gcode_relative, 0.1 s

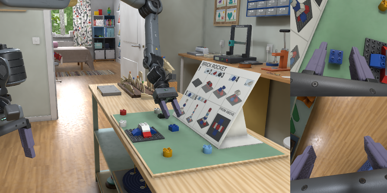R 532 -311 933, 7 10 -99, 22 -97 -8, 94. L 431 381 877, 70 -25 -67, -35 -94 0, 44. Base. Camera 1183 -525 1235, -69 68 -23, 70 71 0

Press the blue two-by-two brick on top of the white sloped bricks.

T2 G91 G1 X0.2 Y0.0 Z-3.9
